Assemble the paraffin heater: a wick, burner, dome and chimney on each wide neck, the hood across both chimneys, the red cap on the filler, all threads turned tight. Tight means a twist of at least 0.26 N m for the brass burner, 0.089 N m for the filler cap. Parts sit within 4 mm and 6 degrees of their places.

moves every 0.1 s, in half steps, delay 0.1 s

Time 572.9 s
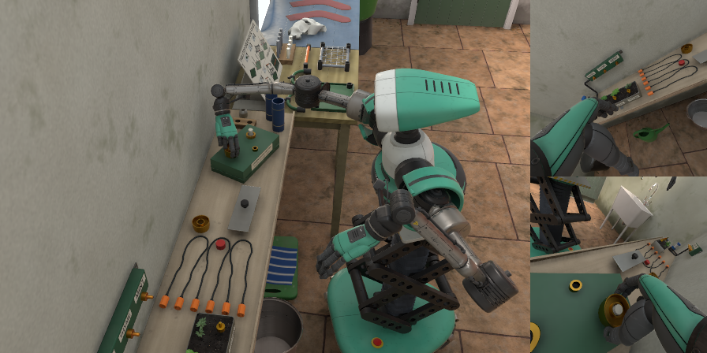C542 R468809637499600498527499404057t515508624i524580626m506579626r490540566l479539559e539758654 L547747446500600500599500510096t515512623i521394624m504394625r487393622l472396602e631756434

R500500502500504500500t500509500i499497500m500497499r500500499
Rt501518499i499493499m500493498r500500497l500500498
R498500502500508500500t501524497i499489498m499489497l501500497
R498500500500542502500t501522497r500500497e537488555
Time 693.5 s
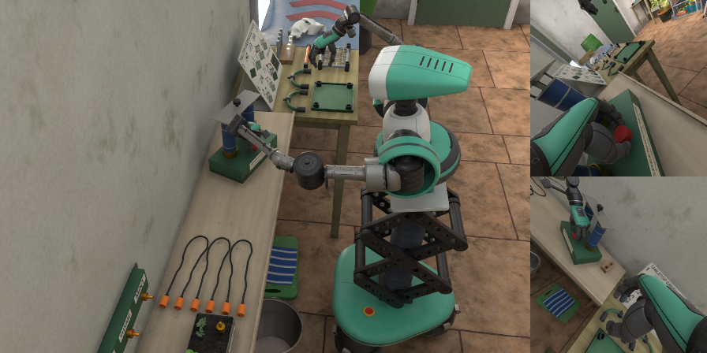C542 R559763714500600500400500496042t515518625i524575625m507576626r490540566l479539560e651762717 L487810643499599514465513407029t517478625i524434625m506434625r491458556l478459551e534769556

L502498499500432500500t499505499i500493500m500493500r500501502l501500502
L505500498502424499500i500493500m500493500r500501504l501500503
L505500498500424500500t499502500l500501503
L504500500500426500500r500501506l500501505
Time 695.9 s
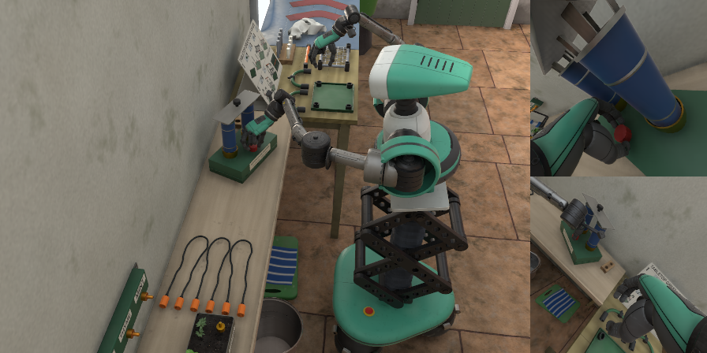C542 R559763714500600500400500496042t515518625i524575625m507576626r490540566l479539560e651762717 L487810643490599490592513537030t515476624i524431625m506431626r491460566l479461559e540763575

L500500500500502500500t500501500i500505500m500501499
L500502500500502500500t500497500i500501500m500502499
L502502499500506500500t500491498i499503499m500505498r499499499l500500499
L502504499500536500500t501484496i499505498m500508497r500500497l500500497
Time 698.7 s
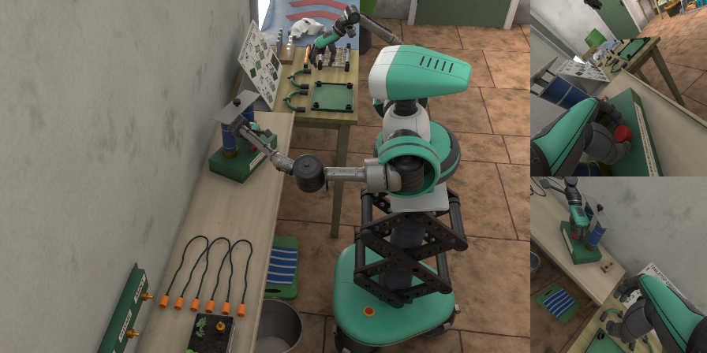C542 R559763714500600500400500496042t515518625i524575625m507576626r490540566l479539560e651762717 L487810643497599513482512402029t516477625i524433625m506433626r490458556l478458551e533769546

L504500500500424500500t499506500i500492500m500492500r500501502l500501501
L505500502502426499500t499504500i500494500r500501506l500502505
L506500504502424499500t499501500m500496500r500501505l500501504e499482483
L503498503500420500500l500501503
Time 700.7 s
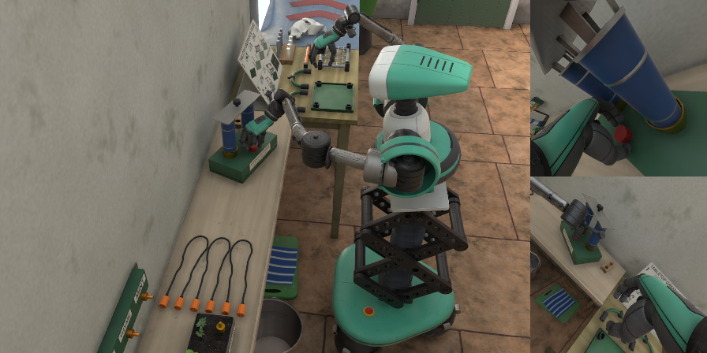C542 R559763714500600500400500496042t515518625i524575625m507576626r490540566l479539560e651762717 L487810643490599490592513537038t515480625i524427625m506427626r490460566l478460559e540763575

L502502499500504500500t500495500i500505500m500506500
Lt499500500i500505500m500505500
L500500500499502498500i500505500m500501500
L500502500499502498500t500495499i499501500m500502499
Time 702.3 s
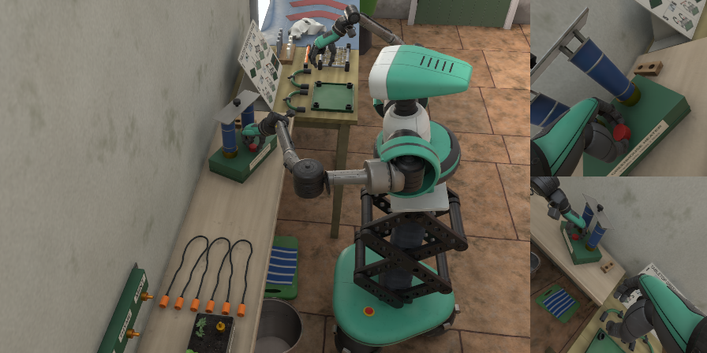C542 R559763713500600500400500496042t515518625i524575625m507576626r490540566l479539560e651762717 L487811642488599506565513425025t515473624i524433625m506433625r491459558l479459552e532764539

L500504500502564499500
L500504500501564497500
L501504502501566497500r500499499
L501504502499566498500
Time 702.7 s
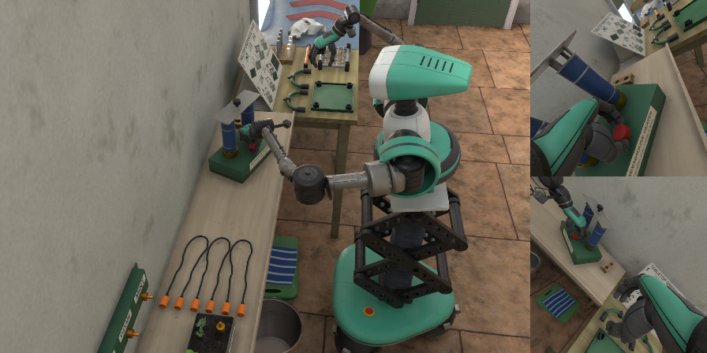C542 R559763713500600500400500496042t515518625i524575625m507576626r490540566l479539560e651762717 L487811642492599511523513403025t515473624i524434625m506433625r490458557l478458551e532769539

L501504502499564498500
L499502503499564498500
L499502503500562500500
L501502502500540500500
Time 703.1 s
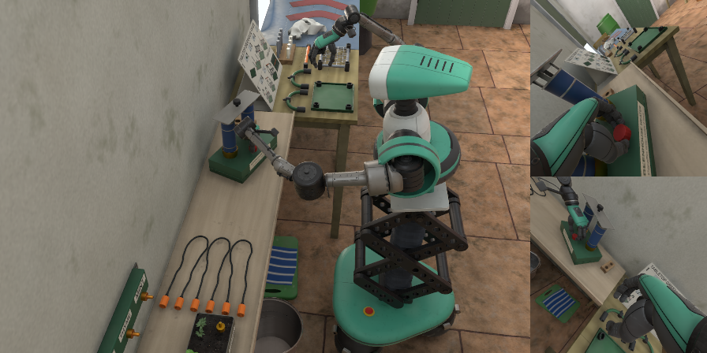C542 R559763713500600500400500496042t515518625i524575625m507576626r490540566l479539560e651762717 L487811642498599513476512404025t516474624i524434625m506434625r490458556l478458551e534771553

L503502503
hold
hold
L503500501t500492498i500503499m500504499
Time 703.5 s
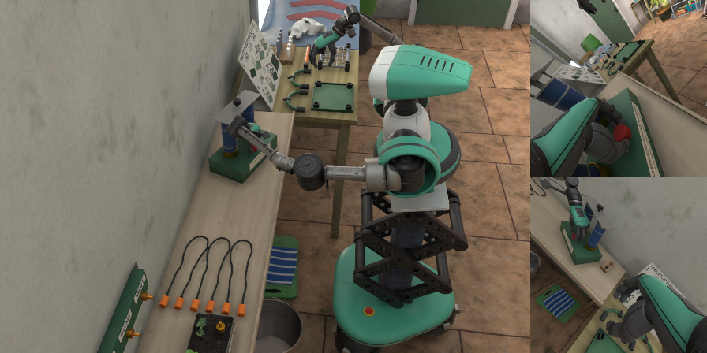C542 R559763713500600500400500496042t515518625i524575625m507576626r490540566l479539560e651762717 L487811642499599514465513407025t516474624i524434625m506434625r490458556l478458551e534770556

L503498501t500501500i500501500m500501500
L503496501499498498500i500499500m500499500
L503496501499492498500t500501500i500498500m500498500
L500498500500464500500t500501500i500497500m500497500e491500447
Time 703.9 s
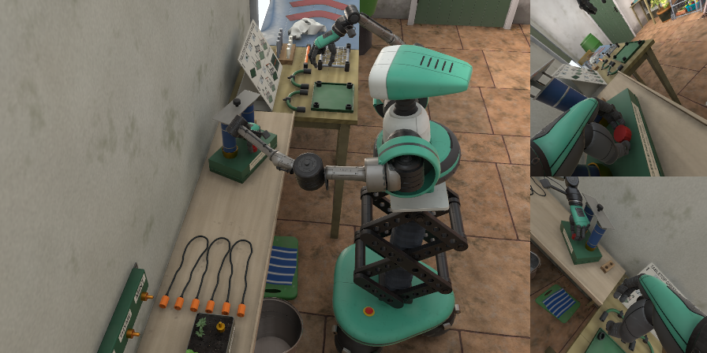C542 R559763714500600500400500496042t515518625i524575625m507576626r490540566l479539560e651762717 L487811642499599513466512407029t516477624i524434625m506433626r490458556l478458551e534770555

L502498499500436500500t500501500i500496500m500497500
L505498498500422500500t500504500i500494500m500494500r500500503l500501501
L506500499500422500500i500495500r500501504l500502505
L505500502502422499500t500503500i500496500m500496500r500503504l500501504e497478464
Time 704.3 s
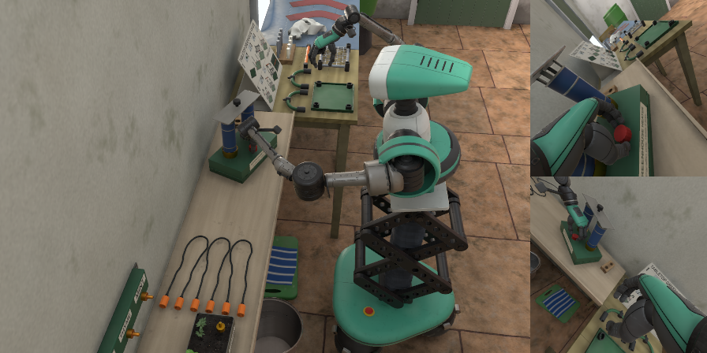C542 R559763713500600500400500496042t515518625i524575625m507576626r490540566l479539560e651762717 L487810642493599511512511401036t516480625i524428625m506428625r490458558l478459552e532767540

L504502505502420499500r500502505l500501503e499496487
L502500504500416500500r500500504l500500502
L499498503501410502500r500500504
L499496503499402503500l501500502
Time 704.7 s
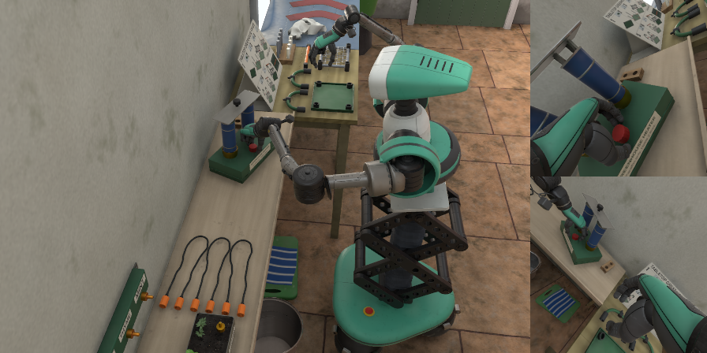C542 R559763714500600500400500496042t515518625i524575625m507576626r490540566l479539560e651762717 L487811642488599506565512425041t515481624i524426625m506426626r490460563l478460556e532766540

L499498503499396503500r500500502
L497498503498392501500l500500502e514494605
L499498503498408501500l500500502
L500496500498448501500
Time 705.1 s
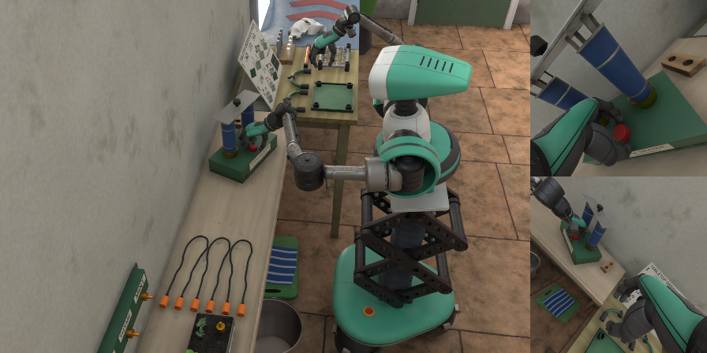C542 R559763714500600500400500496042t515518625i524575625m507576626r490540566l479539560e651762717 L487811643487599498597512481041t515482624i524425625m506426626r490460565l479460558e533765554

hold
hold
hold
L500502500t500495500i500504500m500505500
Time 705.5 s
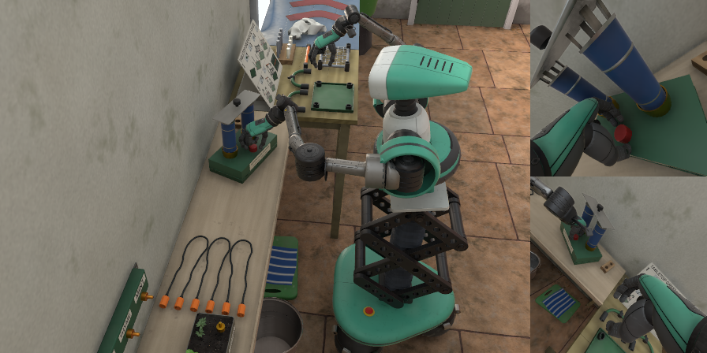C542 R559763713500600500400500496042t515518625i524575625m507576626r490540566l479539560e651763717 L487810642488599495599513504041t515482624i524425625m506426626r490460566l478460559e535765562

L501502502500502500500i500505500
L500502500t499495500m500505500
L499500498500502500500t499495500i500505500m500506500
Li500505500
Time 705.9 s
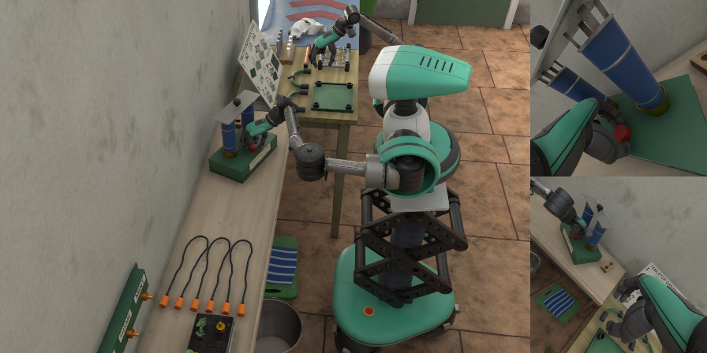C542 R559763714500600500400500496042t515518625i524575625m507576626r490540566l479539560e651763717 L487811643487599495599513503032t515477624i524430625m506430626r490460566l478460559e535765562

L502502499500502500500t500495500m500503500
L502502499500504500500t500499500i499500500
L502502499500508500500t500493498i499502499m500505498
L501502497500532500500t501488497i499506499m500508497r500500497l501500498
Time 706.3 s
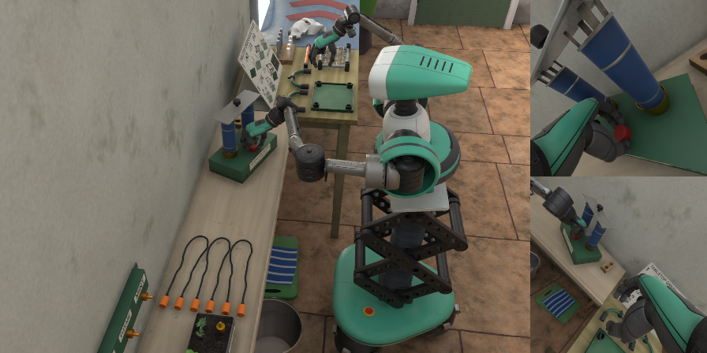C542 R559763714500600500400500496042t515518625i524575625m507576626r490540566l479539560e651763717 L487811643487599495599513501027t515475625i524433626m506432626r490460566l478460559e535765561

L501504497499558498500t501484495i499508498m500510496e487498436
L501502497499572498500t501485496r500500497l501500497
L501502497502574499500t501485496i499508498r500500497
L501504497502574499500t500485496l500500498
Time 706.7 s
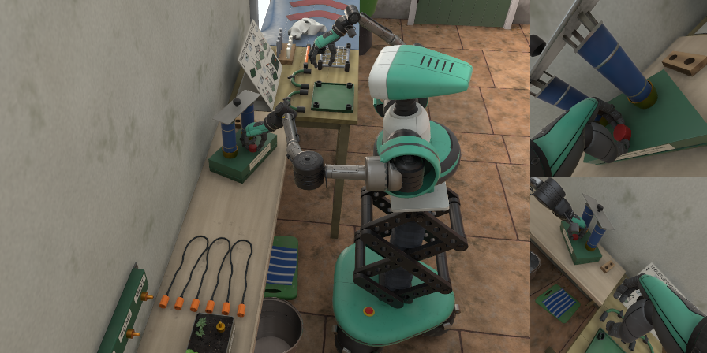C542 R559763714500600500400500496042t515518625i524575625m507576626r490540566l479539560e651762717 L487811642486599499593513466025t516473624i523433625m506433625r490460563l479460557e533765550

L502504499499576498500r500500497l500500498e499502448
L502504499499576498500
L502504499501572497500r500500497l500499498
L502504499502554499500
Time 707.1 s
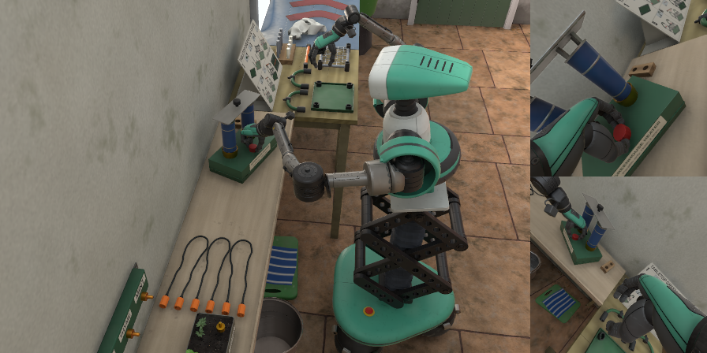C542 R559763713500600500400500496042t515518625i524575625m507576626r490540566l479539560e651762717 L487811642488599506561512422025t517473624i523433625m506433625r490460560l479460555e532766539

L503500501500484500500t494486496r500499498l500499498
hold
Lt492486496m501507498r500499498l500499498
hold
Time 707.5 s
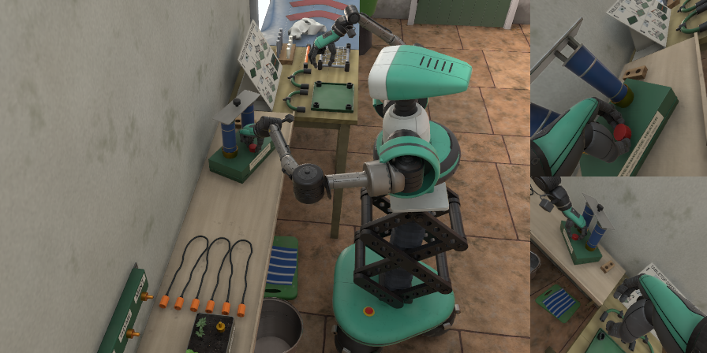C542 R559763714500600500400500496042t515518625i524575625m507576626r490540566l479539560e651762717 L487811642488599507557512419025t518473624i523433625m506434625r490459558l478459552e532766538

L500500500
L500500500500504500500t495481494i499510497m500511496r499498500
L500500500500514500500t495476492i499513496m500513495r499498500
L500502500500524500500
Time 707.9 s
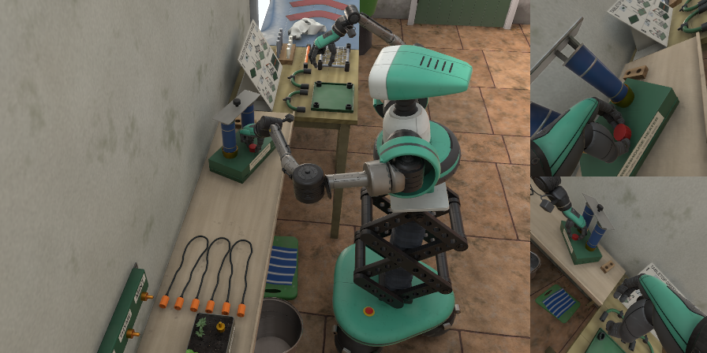C542 R559763714500600500400500496042t515518625i524575625m507576626r490540566l479539560e651762717 L487811642489599507556512418024t518473624i523433625m506434625r490458556l478458551e532766538

L500502500500528500500
L500500500500496500500
Lt493476491
Lr500500499
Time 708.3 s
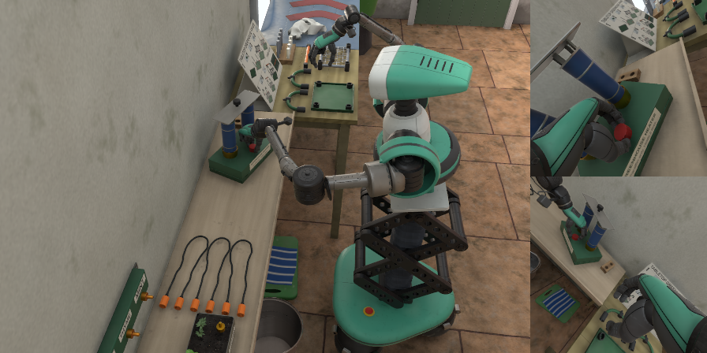C542 R559763713500600500400500496042t515518625i524575625m507576626r490540566l479539560e651762717 L486811642489599508549512414024t518473624i524434625m506435625r490457556l478458551e532767538

hold
hold
L500498500500496500500t496481495i499509498m500509497
L500496500500494500500t498494499i499503499m500503499
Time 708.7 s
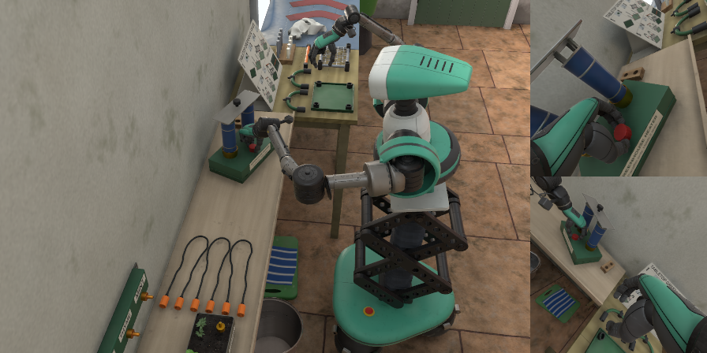C542 R559763713500600500400500496042t515518625i524575625m507576626r490540566l479539560e651762717 L487811642489599507553512416024t517473624i524434625m506434625r490457556l478458551e532767538

L500496500500496500500t500501500i500499500m500499500
Lt500501500i500498500
Lt499501500i500498500m500498500
Lt499502500i500498500m500498500
Lt499505500i500495500m500493500r500501502l500501501
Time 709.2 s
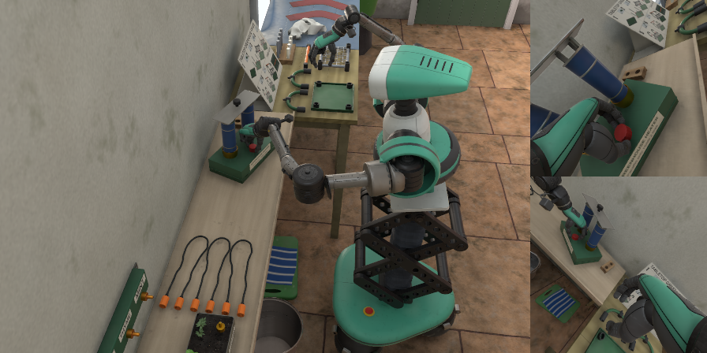C542 R559763714500600500400500496042t515518625i524575625m507576626r490540566l479539560e651762717 L487810642489599507555512417030t517476624i524431625m506432626r490457556l478458551e532766538

Lt498507500i500493500m500491500r500501504
Lt498505500i499494500m500493500l501502505
L500496500r500501506l501501504
L502486499
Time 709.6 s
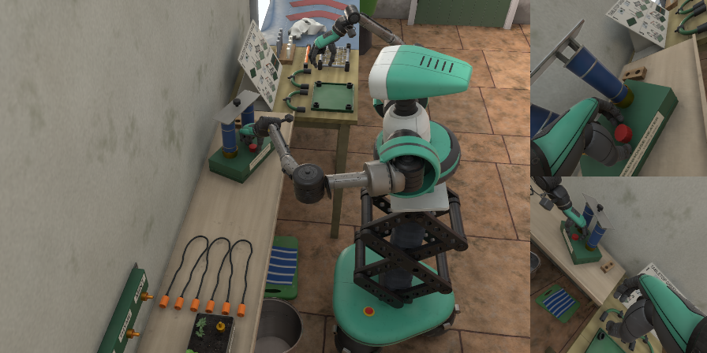C542 R559763714500600500400500496042t515518625i524575625m507576626r490540566l479539560e651762717 L487810642489599507555512417043t516482624i524425625m506424626r490458560l478460554e532766538

L501472497500498500500r500500503l501501503
L499452483499490498500r500500502
L498440466497480497500r500500502l500501503
L497446435495474494500
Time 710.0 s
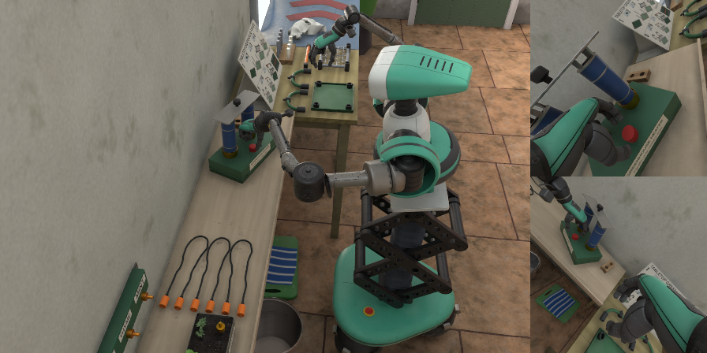C542 R559763714500600500400500496042t515518625i524575625m507576626r490540566l479539560e651762717 L486801639489599505561511421044t515483624i524424625m506423626r490459564l479461558e532762536

L497460411497472493500r500501501e507472438
L495476397499470492500r500501501e512478424
L496486394496470491500
L495496397496470491500
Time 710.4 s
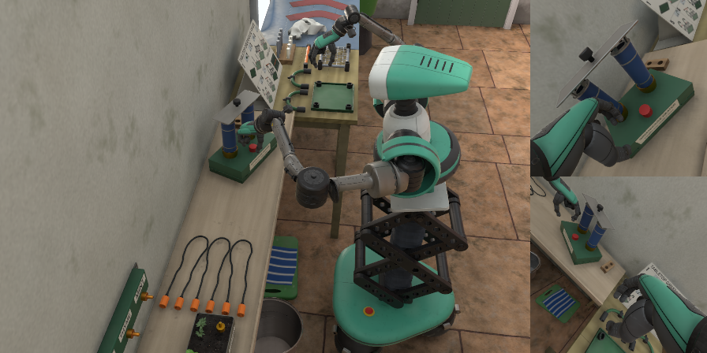C542 R559763714500600500400500496042t515518625i524575625m507576626r490540566l479539560e651762717 L486795621493600502575507434044t515483624i524424625m506423626r490460566l478461559e533758525

L494498404499472492500
L496502418499478494500
L499502435498482495500
L498500457498488496500
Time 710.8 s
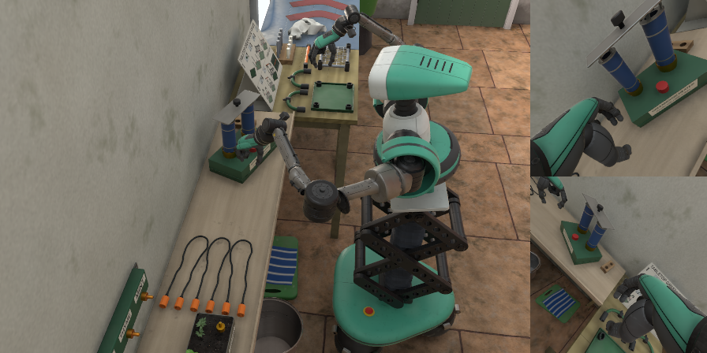C542 R559763713500600500400500496042t515518625i524575625m507576626r490540566l479539560e651763717 L486795600499600501587502451044t515483624i524424625m506423626r490460566l478461559e539758509

L497500475498494496500e507492486
L500500489
hold
hold
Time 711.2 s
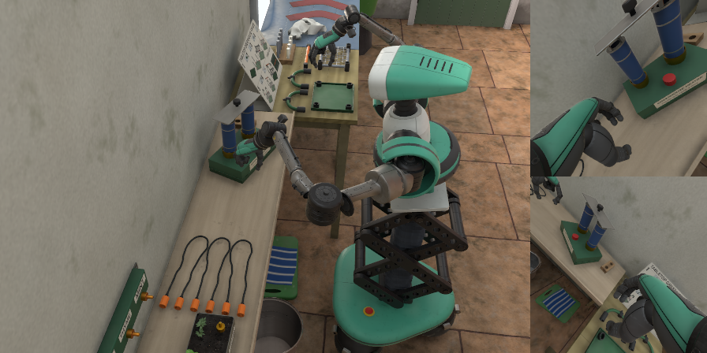C542 R559763714500600500400500496042t515518625i524575625m507576626r490540566l479539560e651763717 L485795597500600500588500453044t515483624i524424625m506423626r490460566l478461559e540757507

hold
hold
hold
hold
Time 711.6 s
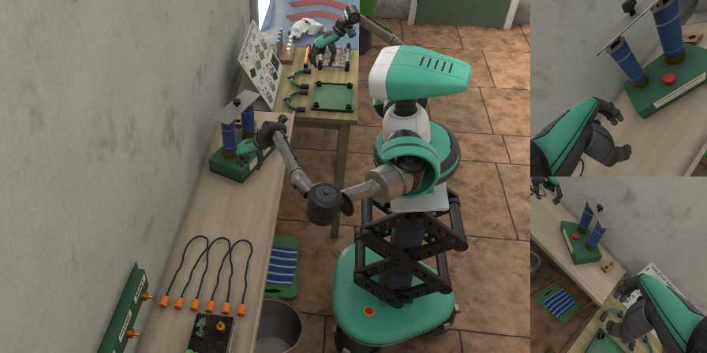C542 R559763714500600500400500496042t515518625i524575625m507576626r490540566l479539560e651763717 L485795597500600500588500453044t515483624i524424625m506423626r490460566l478461559e540757507

hold
hold
hold
hold
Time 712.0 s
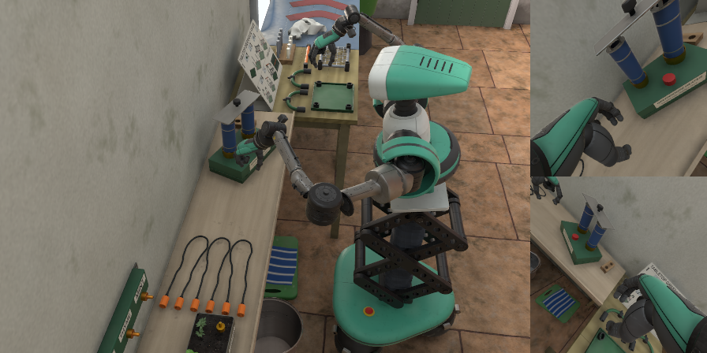C542 R559763714500600500400500496042t515518625i524575625m507576626r490540566l479539560e651763717 L485795597500600500588500453044t515483624i524424625m506423626r490460566l478461559e540757507

done
